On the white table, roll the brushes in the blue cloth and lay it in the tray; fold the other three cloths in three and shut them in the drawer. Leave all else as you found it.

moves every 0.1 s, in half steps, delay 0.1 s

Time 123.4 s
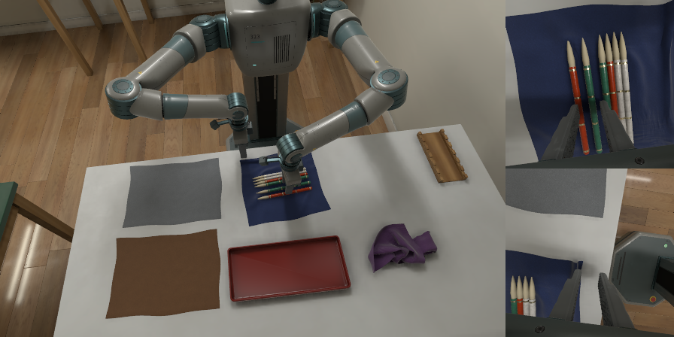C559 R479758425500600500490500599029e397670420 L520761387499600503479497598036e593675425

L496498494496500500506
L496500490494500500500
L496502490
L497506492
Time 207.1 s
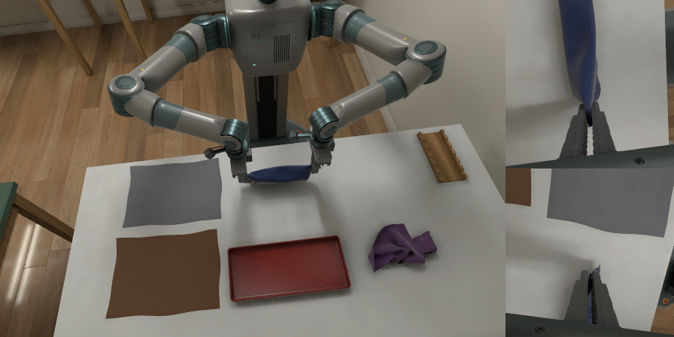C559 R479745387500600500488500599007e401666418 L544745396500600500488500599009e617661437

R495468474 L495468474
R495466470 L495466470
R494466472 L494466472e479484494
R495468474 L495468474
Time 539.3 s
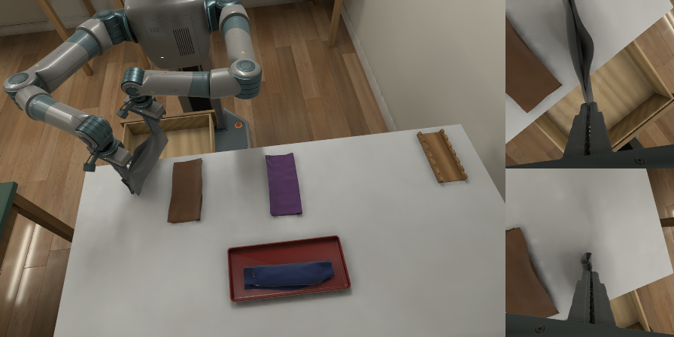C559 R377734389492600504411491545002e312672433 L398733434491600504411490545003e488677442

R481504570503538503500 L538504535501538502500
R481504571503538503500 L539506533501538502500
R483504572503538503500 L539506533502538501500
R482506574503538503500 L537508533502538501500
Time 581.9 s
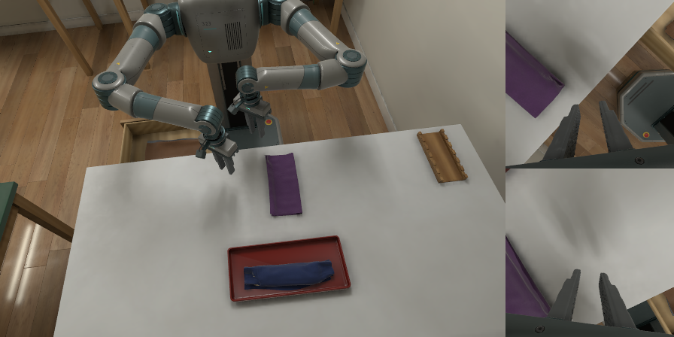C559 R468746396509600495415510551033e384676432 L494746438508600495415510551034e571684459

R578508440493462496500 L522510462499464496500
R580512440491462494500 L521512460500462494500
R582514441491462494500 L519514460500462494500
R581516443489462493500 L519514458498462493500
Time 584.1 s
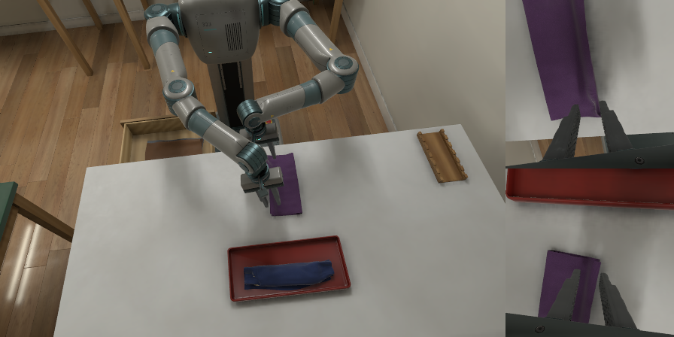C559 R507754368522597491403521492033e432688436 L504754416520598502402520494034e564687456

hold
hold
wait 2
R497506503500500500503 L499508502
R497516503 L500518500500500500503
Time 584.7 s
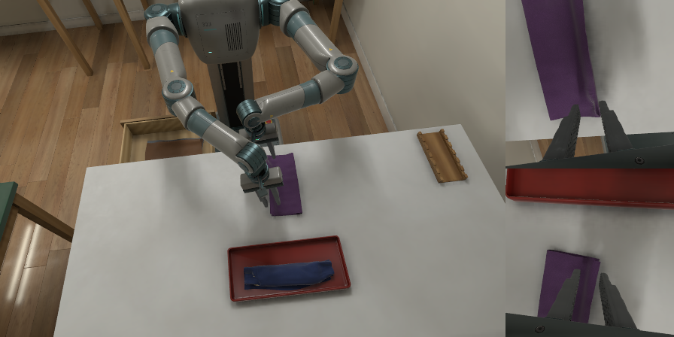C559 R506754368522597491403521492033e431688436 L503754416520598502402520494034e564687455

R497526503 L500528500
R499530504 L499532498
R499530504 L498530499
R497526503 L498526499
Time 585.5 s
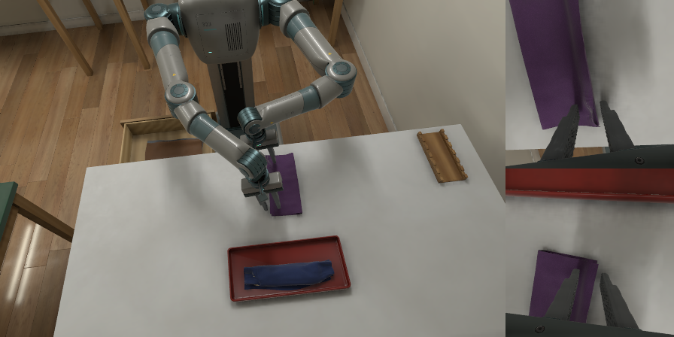C559 R506763368522597491403521492036e432693436 L503763416520598503402520494037e564693455

L499508502e498504499
Le498504499
hold
hold
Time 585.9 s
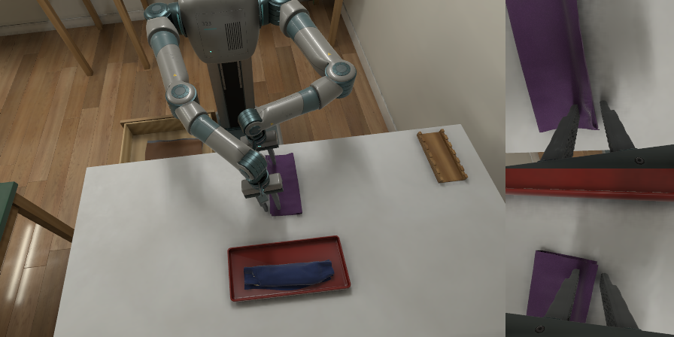C559 R506764368522597490403521492035e433693436 L503764416520598502402520494036e564692455

hold
hold
R499502504500500500497 L501502502501500498496
R501502504500500500493 L503502503501500498492
R505502505 L505502503
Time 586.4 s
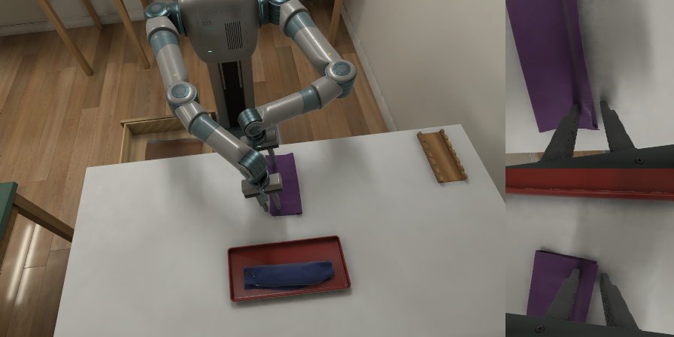C559 R506764368522597490403521492028e433693436 L503764416520598502402520494028e564693455

R507500506501500498496 L505500503501500498496
R507500506 L508500502
R507500504501500498495 L508500502500500500496
R505500503 L510500503
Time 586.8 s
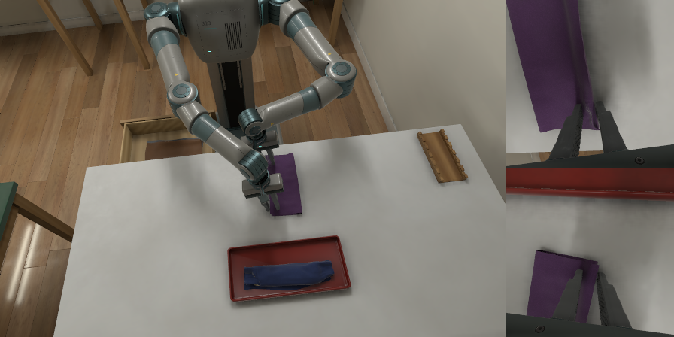C559 R507764368522597491403521492020e434693437 L504765416521598502402521494020e564693456

R505498503500500500495 L508498502500500500495
R505498503
R505498505500500500496 L505496503501500498496
R503498505 L505496503
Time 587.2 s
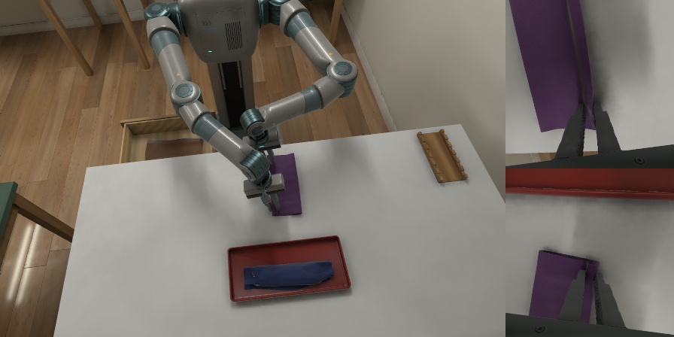C559 R509764368522597491403521491014e437693438 L505765416520598502402520494012e565693456

R503496505500500500495 L505496503500500500497
hold
R503498505498500499494 L504498501500500500497
R503498505 L504498501
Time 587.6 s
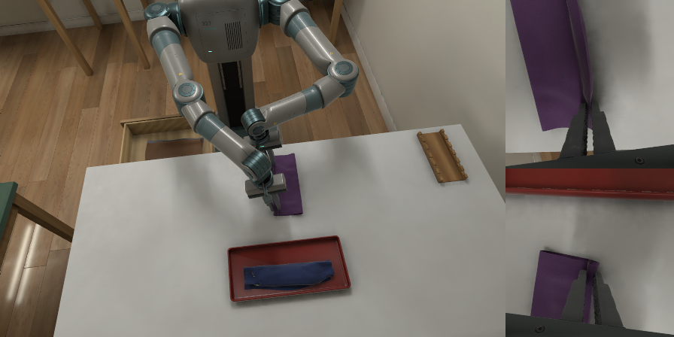C559 R510764368522597491403521492012e438693438 L506764416520598502402520494005e566692457

L506498502
hold
hold
L499500502500500500490
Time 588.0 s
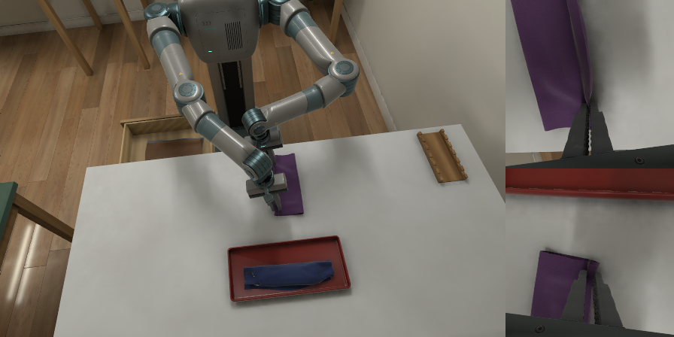C559 R510764368522597490403521491012e438693438 L507764416521598503402521494005e567692457

hold
L497500503
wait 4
R499490504 L499494502
R499482504 L499486502
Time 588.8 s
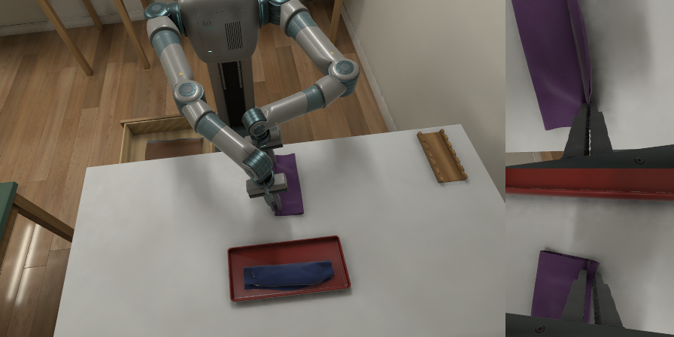C559 R510764368522597490403521491012e438693438 L507764416521598503402521494004e567692457

R499474504 L499476502
R498468506 L499470502
R497464505 L499466502
R497464505 L499466502
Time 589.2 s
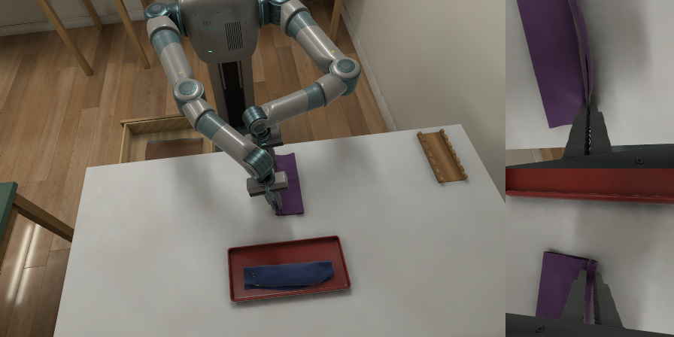C559 R511761368522597490403521491012e439691438 L508761416521598503402521494003e567691457

R497468505 L499470502
R498474506 L499474502
hold
hold
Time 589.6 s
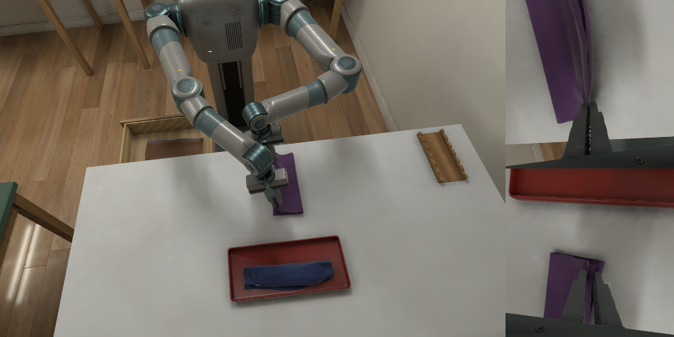C559 R511756368522597490403521492012e438688438 L508756416521598503402521494003e567688457

hold
hold
R495502503 L495506503
R495510503 L493516502
R495516505 L493526502
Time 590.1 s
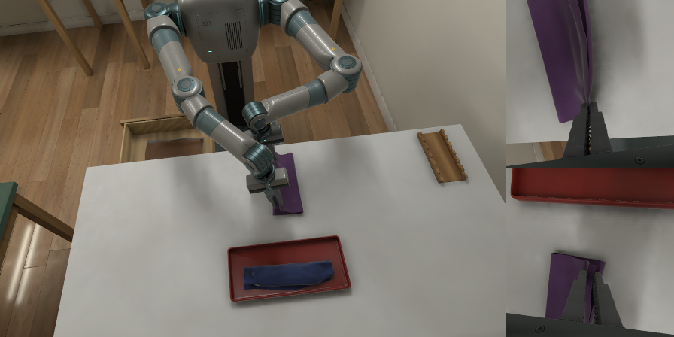C559 R511756368522597490403521491012e439689438 L508757416521598503402521494003e567689457

R495520505 L494532500
R493520504 L494532500
R493518504 L493528502
hold
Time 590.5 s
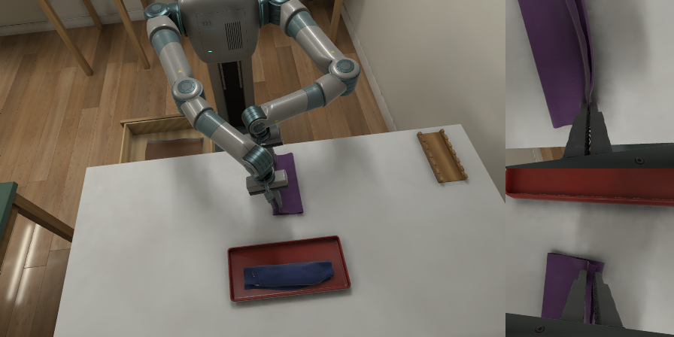C559 R510760368522597490403521491012e438690438 L507762416521598503402521494003e566692457

L497508503
hold
hold
hold
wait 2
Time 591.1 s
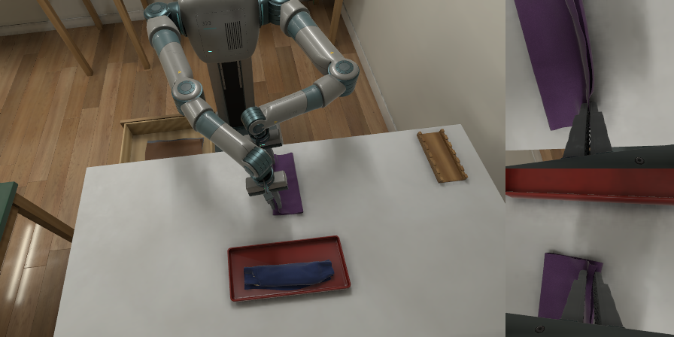C559 R510761368522597490403521491012e438691438 L506762416521598502402521494003e566692457

R495498505500500500504
R493498504500500500510
R491496504500500500506
R489496503500500500506
R489496503
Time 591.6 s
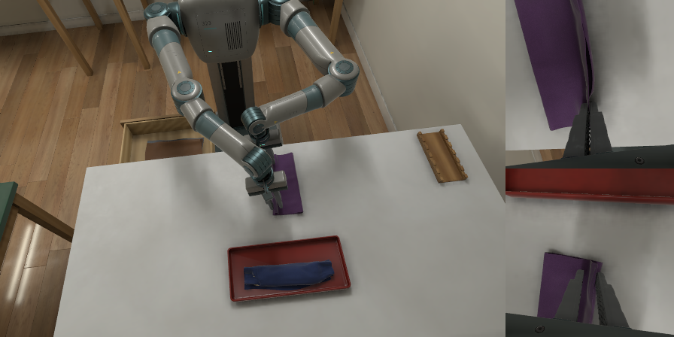C559 R510761368522597490403521491019e437691438 L506762416521598502402521494003e566692457

R489496503500500500505
R489496503
R491494504
R489490503
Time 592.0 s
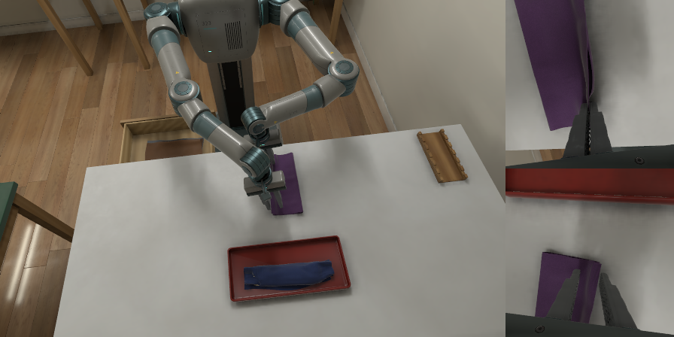C559 R508760368522597490403521491033e435691437 L506762416521598502402521494003e566692457

R489484503
R489480503
R491478504
R495482503
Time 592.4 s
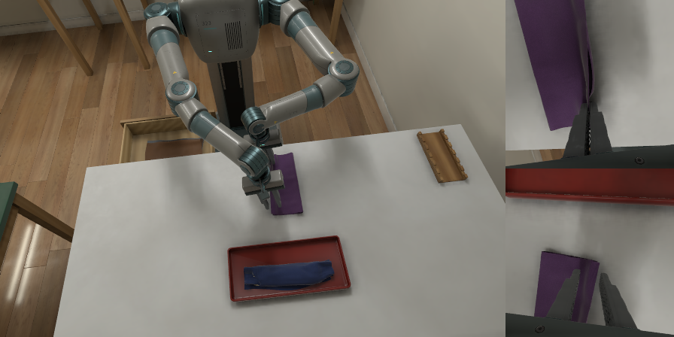C559 R507758368522597490403521491033e433689436 L506762416521598502402521494003e566692457

R497488503
hold
hold
hold
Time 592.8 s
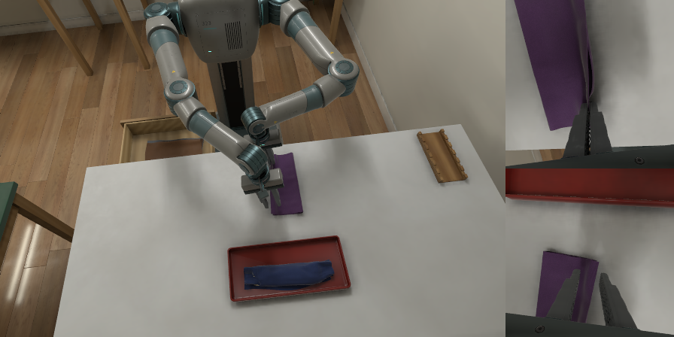C559 R507757368522597491403521491033e433689436 L506762416521598502402521494003e566692457

R495502503501500498497
R493508502502500494495
R491514502
R491518504500500494500
R493520502
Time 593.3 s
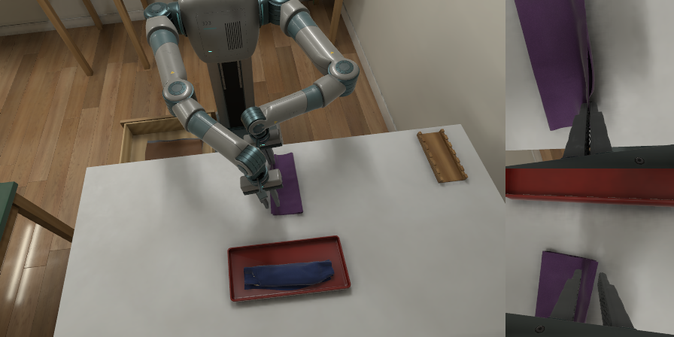C559 R506758368524597491403523492028e430690435 L506762416521598502402521494003e566692457

R495520503
R497520503
R497520503
R497518503
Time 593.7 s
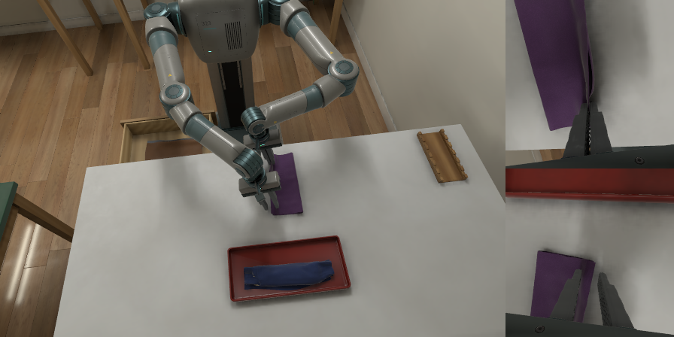C559 R506762368525596491403524491028e428692435 L506762416521598502402521494003e566692457

R497516503
hold
hold
hold
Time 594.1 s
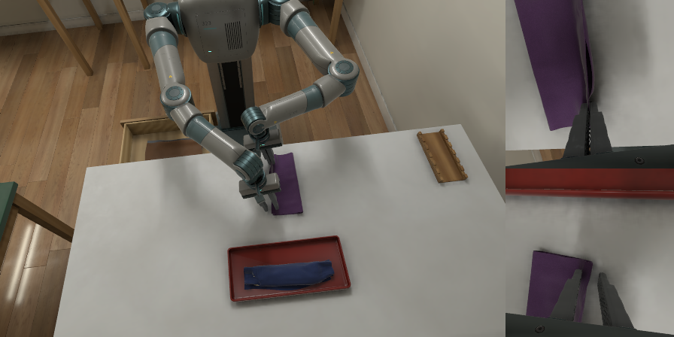C559 R505764368525596491403525491028e428693435 L506762416521598502402521494003e566692457

R499502502502500499496
R501502502501500498493
R503502503
R505500503501500498496
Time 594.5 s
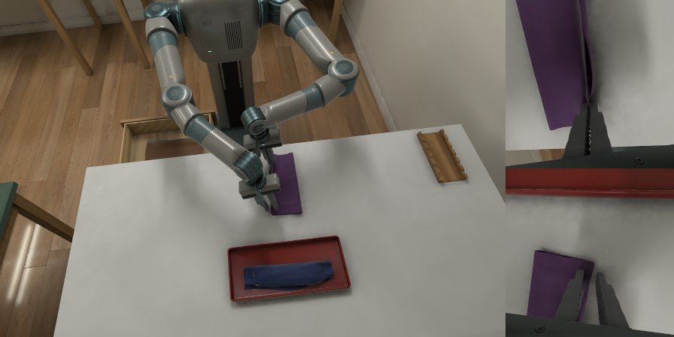C559 R506764368526596491404525492022e429694435 L506762416521598502402521494003e566692456

hold
R505498505501500498496
hold
R503498503499500498496
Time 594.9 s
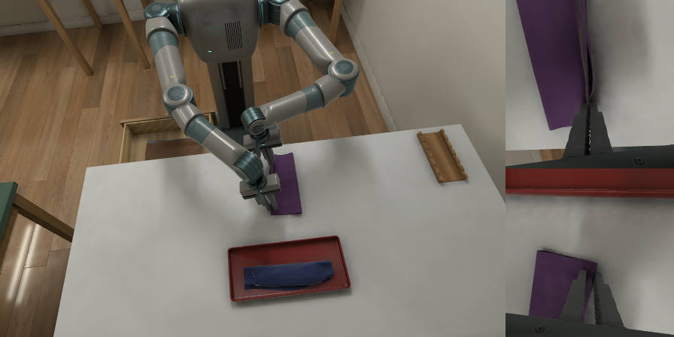C559 R507764368527596492404526492014e429694435 L506762416521598502402521494003e566692456

hold
R503498503501500498497
hold
R503496505
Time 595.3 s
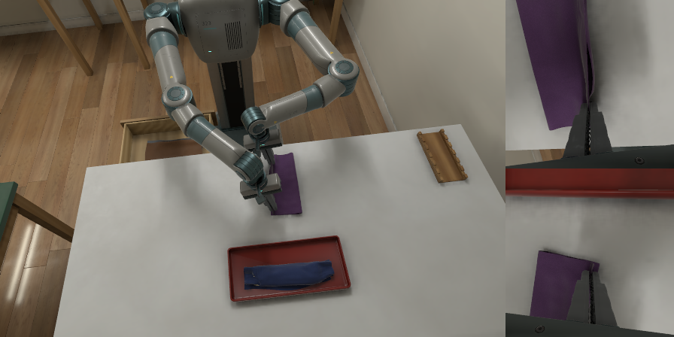C559 R507764368528596491404527492004e429694435 L506762416521598502402521494003e566692457

hold
R501496502499500498495
R501496502
R501498502
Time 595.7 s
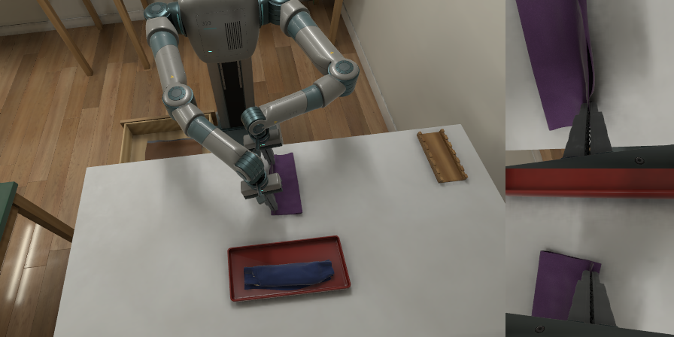C559 R508764368528596491404528492002e430694435 L506762416521598502402521494003e566692457

hold
hold
hold
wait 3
R499490504499500502500 L501506502494500500500
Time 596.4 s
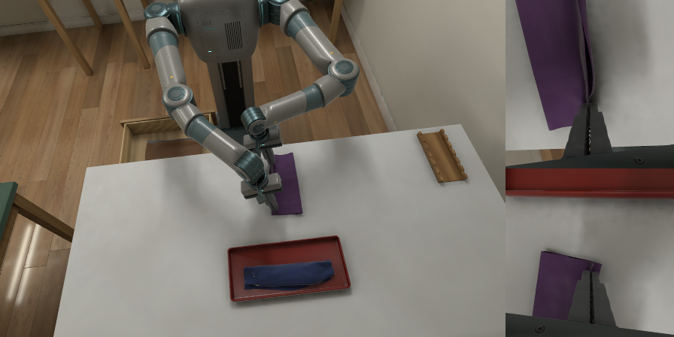C559 R508764368529595491404528492002e430694435 L506762416521598502402521494003e566692457

R501482502499500504500 L499504502490500499500
R503478503496500507500 L501504502486500498500
R505478503496500509500 L501504504486500498500
R505486503493502513500
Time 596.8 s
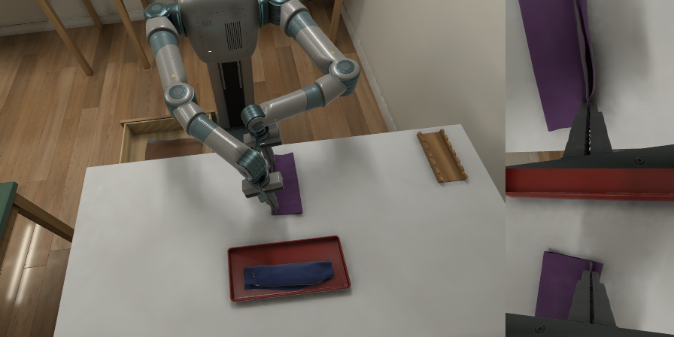C559 R509762368526596490404525491002e432692436 L507762416521598496402521493003e568692457

R507492504492502514500 L499504504
R507500504492502516500 L499504504498500499500
R505504503492504516500
R503508505493504517500
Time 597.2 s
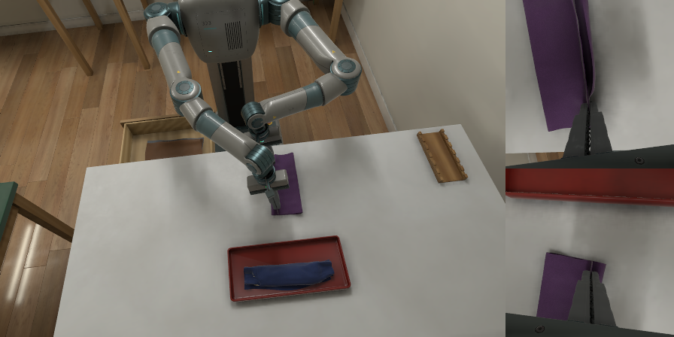C559 R511761368518597486402516491002e439690438 L507762416521597494403521493003e568692458

R499510504496504514500
R497512503497502512500
R495512505497500510500
R495510505
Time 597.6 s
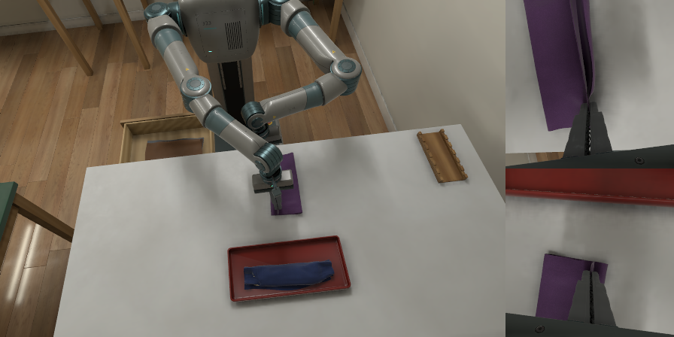C559 R511763368510598484401509493002e446691441 L507762416522597494403521493003e568692458

hold
hold
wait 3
R495500505
hold
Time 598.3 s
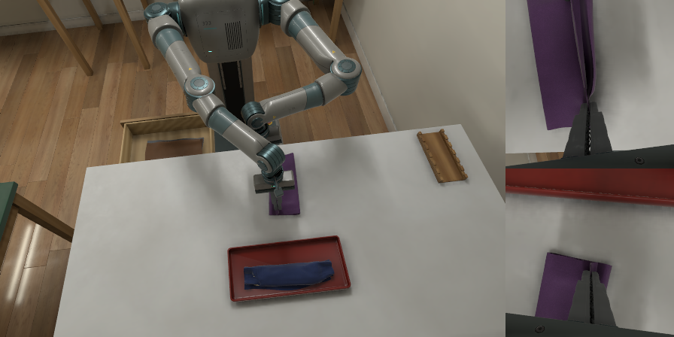C559 R511764368509598483401508492002e447691442 L507762416522597494403521493003e568692458

hold
R495500503
hold
hold
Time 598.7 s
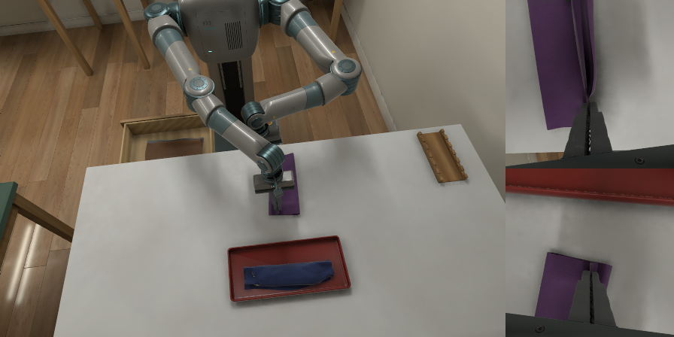C559 R511764368509598484401508492002e447692442 L507762416522597494403521493003e568692458

hold
R493498504500502500510
R491498504500502500508
R489498503499500502500
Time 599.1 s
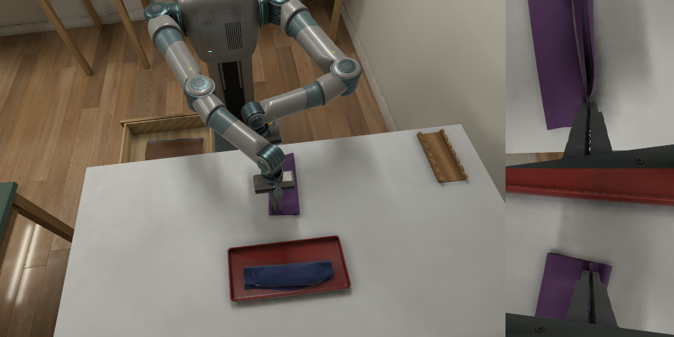C559 R511764368509598484401508493010e447692442 L507762416522597494403521493003e568692458

R488498505499500502506
R488498505
R488498505499500502507
R487500503
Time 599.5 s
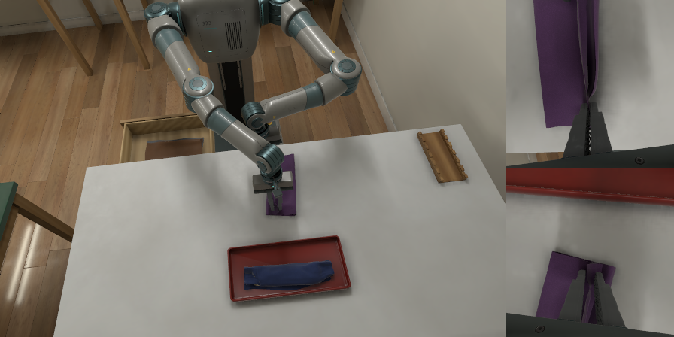C559 R509764368508598483400507493023e445691441 L507762416521597494403521493003e568692458

R486500505500500500507
R486500505
R486500505501500498503
R487500503
